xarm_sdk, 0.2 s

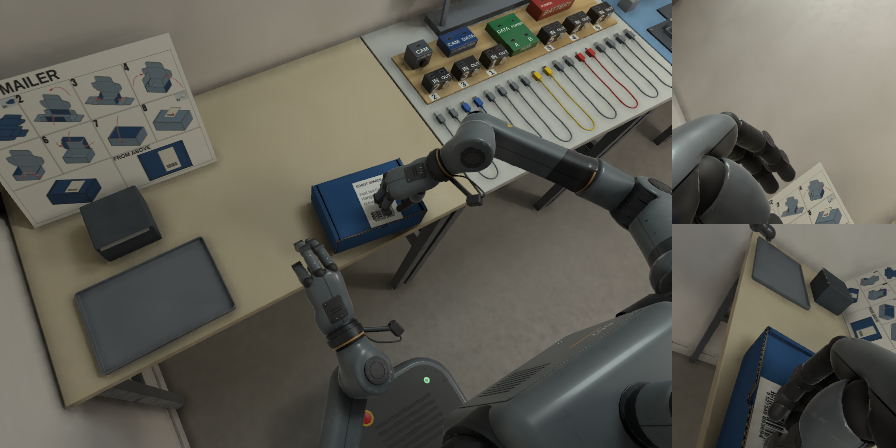R 502 -61 947, 2 4 -100, 37 93 5, 10, tips 16 34 124, 25 60 125, 6 60 125, -13 40 67. L 457 171 1033, 88 2 -47, -47 -1 -88, 41, tips 17 -18 123, 26 -75 125, 6 -76 124, -13 -40 67. Base. Camera 213 316 1791, 34 -26 -90, -49 -87 7
right.set_servo_cartesian([501.8, -61.0, 947.2, 177.3, 0.3, 158.2])
right.set_gripper_position(90)
right.move_thumb(16.2, 33.5, 124.1)
right.move_index(24.7, 60.0, 124.7)
right.move_middle(5.6, 60.4, 124.8)
right.move_ring(-13.1, 40.2, 67.0)
left.set_servo_cartesian([456.5, 171.4, 1033.3, -118.3, -0.3, -88.7])
left.set_gripper_position(364)
left.move_thumb(16.6, -18.0, 123.3)
left.move_index(26.1, -75.4, 124.6)
left.move_middle(5.6, -75.9, 124.4)
left.move_ring(-13.1, -40.5, 66.6)
base.move(0.0, 0.0, 0.0)

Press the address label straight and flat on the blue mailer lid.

right.set_servo_cartesian([501.9, -61.0, 938.1, 177.3, 0.3, 158.2])
right.set_gripper_position(92)
right.move_thumb(16.4, 33.7, 124.1)
right.move_index(24.7, 60.1, 125.0)
right.move_middle(5.6, 60.5, 124.8)
right.move_ring(-13.1, 41.0, 66.5)
left.set_servo_cartesian([457.0, 171.7, 1032.9, -118.3, -0.3, -88.7])
left.move_thumb(16.6, -17.9, 123.3)
left.move_index(26.3, -75.4, 124.6)
left.move_middle(5.6, -75.5, 124.4)
left.move_ring(-13.1, -40.5, 66.7)
